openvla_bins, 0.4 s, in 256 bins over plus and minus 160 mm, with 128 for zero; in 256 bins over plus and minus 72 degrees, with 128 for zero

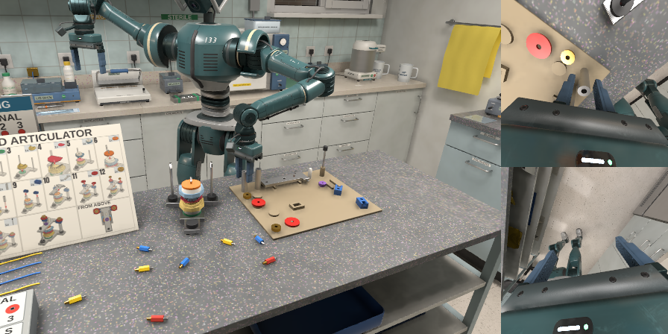R -586 -359 1323, -3 90 43, -92 -19 35, 110. L -20 30 1189, -2 90 44, -74 -31 60, 35. Base. Camera 600, 3 -90 -43

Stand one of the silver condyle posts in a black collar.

128 128 128 128 128 128 255 128 128 128 128 128 128 0 128 128 128
